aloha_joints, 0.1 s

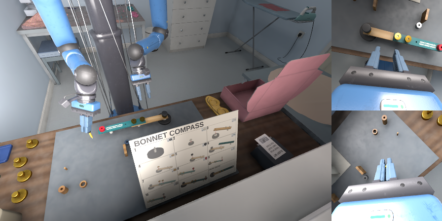R joints -4 -19 123 -23 -84 -131, 391 -282 158, 35 -37 -86, -73 -69 0, 6. L joints -53 -22 122 -20 -78 -137, 321 23 143, 49 -9 -87, -17 -98 0, 38. Torso joints 752. Base. Camera 855 -206 689, -54 38 -75, 53 85 4
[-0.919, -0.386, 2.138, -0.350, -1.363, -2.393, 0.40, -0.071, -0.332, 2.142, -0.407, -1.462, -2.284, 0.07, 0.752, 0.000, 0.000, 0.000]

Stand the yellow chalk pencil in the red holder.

[-0.918, -0.385, 2.137, -0.349, -1.363, -2.394, 0.40, -0.197, -0.415, 2.201, -0.418, -1.465, -2.223, 0.04, 0.752, 0.000, 0.000, 0.000]
